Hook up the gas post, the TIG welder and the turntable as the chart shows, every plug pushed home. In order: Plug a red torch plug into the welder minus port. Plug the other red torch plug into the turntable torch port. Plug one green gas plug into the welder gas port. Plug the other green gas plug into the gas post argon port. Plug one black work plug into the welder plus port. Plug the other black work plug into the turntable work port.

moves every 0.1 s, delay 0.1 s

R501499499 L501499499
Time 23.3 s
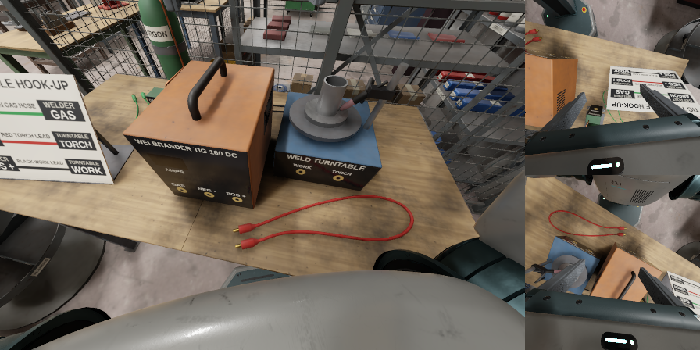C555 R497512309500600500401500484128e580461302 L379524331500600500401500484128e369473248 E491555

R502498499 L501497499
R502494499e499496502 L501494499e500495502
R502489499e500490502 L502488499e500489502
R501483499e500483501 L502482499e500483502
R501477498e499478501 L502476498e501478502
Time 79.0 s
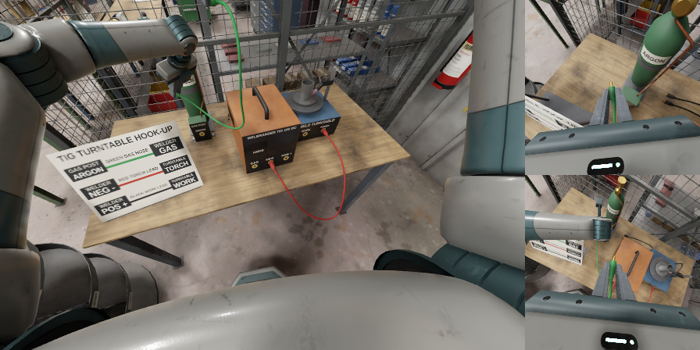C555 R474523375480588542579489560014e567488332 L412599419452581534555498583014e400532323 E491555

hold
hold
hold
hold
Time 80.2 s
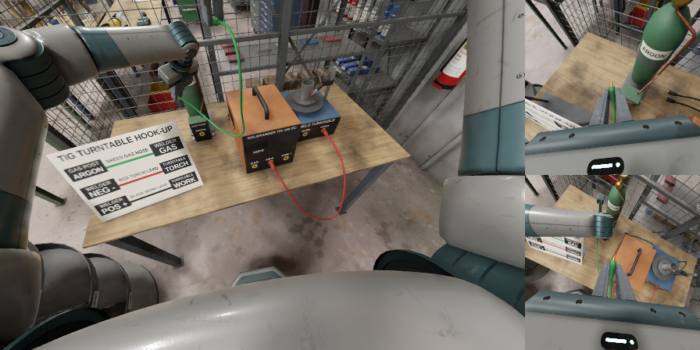C555 R473533372481588543581489558014e568491334 L413603418453581535559500581014e400534323 E491555

R502567479499504499500e502523513 L507523495497509502500
R502568479498504499500e499525514 L508524495497509502500
R503568479499504499500 L509524496498509502500
R504568480499504499500 L510525496498509502500
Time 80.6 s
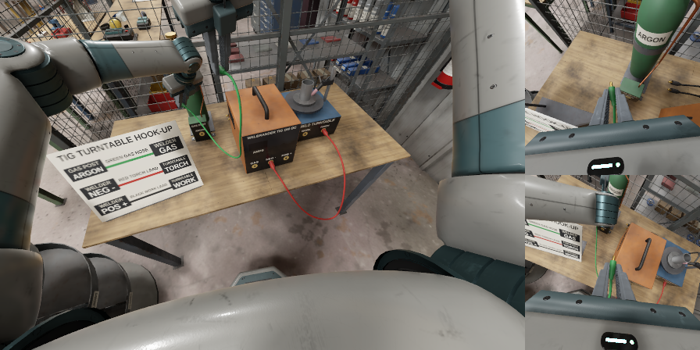C555 R474556366484589544583489554014e570498337 L415611417455581537567504574014e398537323 E491555

R505568481499504500500 L511525496497509502500
R507568483499504500500 L512526496497509502500
R508569485499504500500 L513526496498509502500
R509569486500504500500e493536514 L514528497498509502500
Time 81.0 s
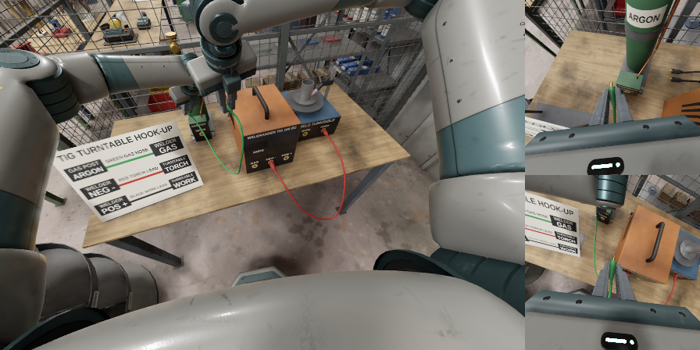C555 R475579360486589544586489550014e568508342 L418620416457581539574508567014e398541323 E491555

R510569488501504500500e493536513 L513528497498509502500
R512568489501504500500e495541513 L513529498498509502500
R513568491502504501500e497547513 L513530498498509502500
R514568493502504501500e497548511 L513531498498509503500
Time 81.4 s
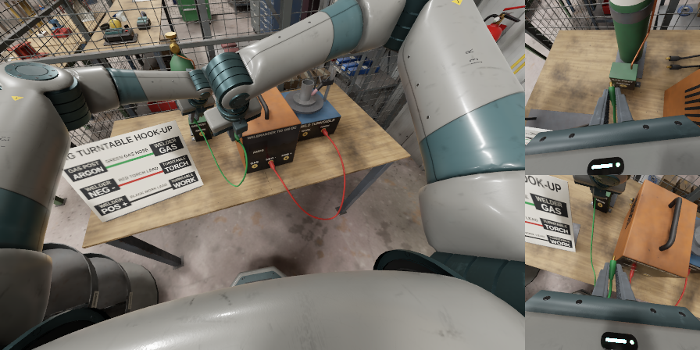C555 R479603357488589545588488546014e566520347 L423630416459581542581511558014e400547324 E491555

R516568495503504502500 L513531498498509503500
R517567497504504502500 L512532498498509503500e512518504
R519567498504504502500 L511533498499509503500
R521566500505505502500 L508534498499510503500
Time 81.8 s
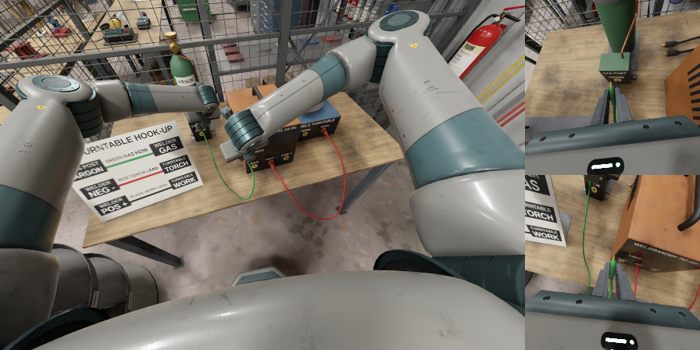C555 R484626355489587549590489541014e565536350 L427641415460581544586515549014e402552325 E491555

R522566502505505502500 L505536498499510503500
R524565504505505502500 L500537498499510503500
R524563505505505502500 L495538497498510503500
R522554506504504501500 L491534497499509503500
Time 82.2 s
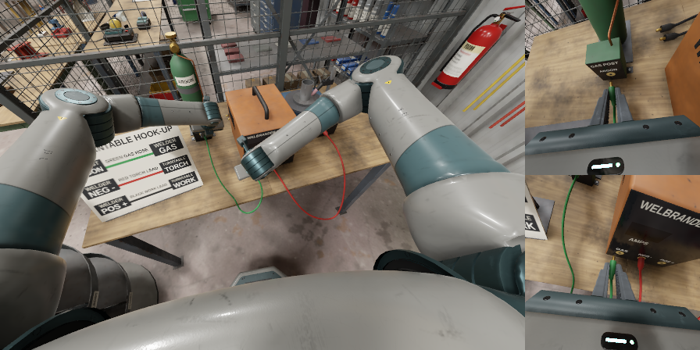C555 R491649357490584554593489535014e568555351 L428654415463580547590519539014e404559326 E491555

R519543505504503501500 L489527497499508503500
R512526503 L492517497
R506512500501501500500
L498501498500501500500
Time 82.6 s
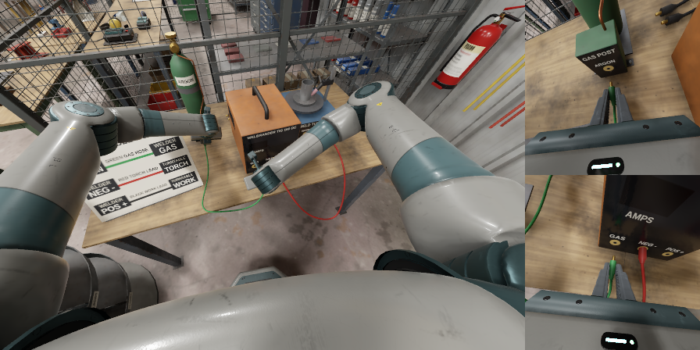C555 R497663359491581558594488531014e572568349 L425663415464579549592523531014e403565324 E491555

hold
hold
hold
hold
hold
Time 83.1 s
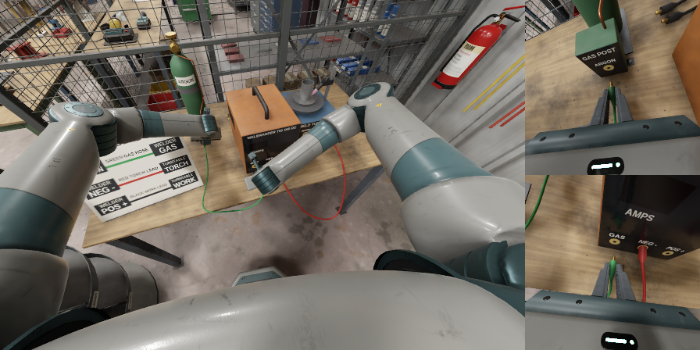C555 R497663359492581557594488531014e572569349 L425663415465580549593523530014e402566324 E491555

R500499500
hold
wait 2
R497499505 L498499505
R494499511 L496499511
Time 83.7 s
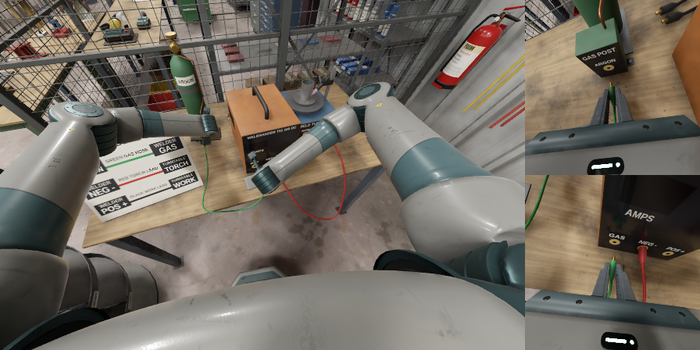C555 R497663359491581557594488531014e572569349 L425663415464580549593523530014e402566324 E491555

R493499514 L495500515
R493499515 L494500515
R494498514501500501500 L495499515
R495498513 L495498514501500501500
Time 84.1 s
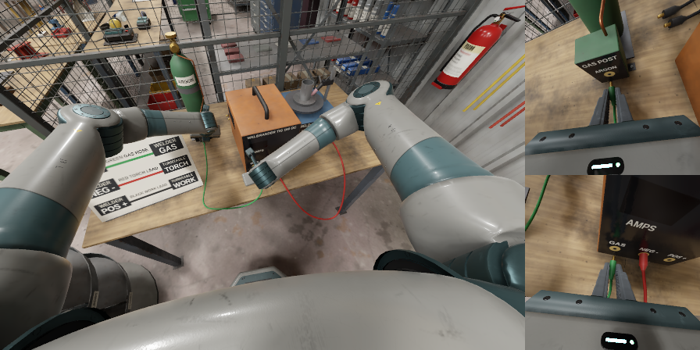C555 R495664364492582557594488531014e571568349 L423664420465580549593523530014e405567325 E491555

R496498510 L496498511
R497499508 L498498508
R498499506 L499498505
R499499505 L498499504
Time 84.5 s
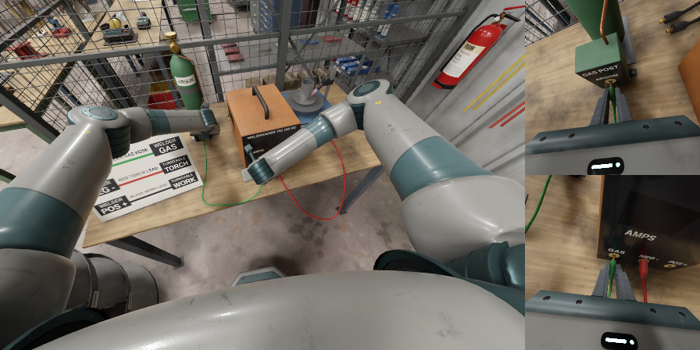C555 R493663368491581558594488531014e570567349 L421664424464579549592523531014e408569325 E491555

R499499504 L498499503
R499499504 L499499504
L499499503
hold
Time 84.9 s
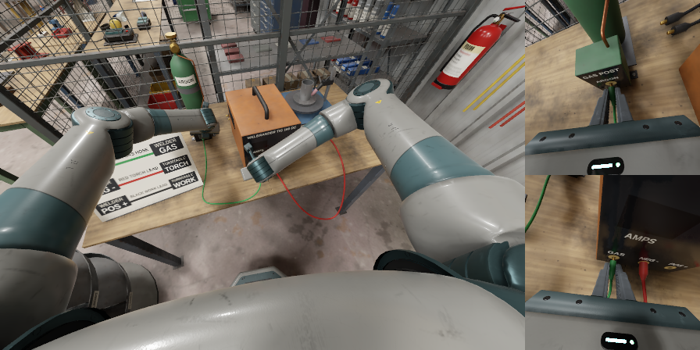C555 R493664369491581557594489531014e570567350 L421664426464579549592523531014e409569326 E491555

hold
R498498506 L498499505
R496498510 L497499509
R495498513 L496499512
R495499513 L496499513
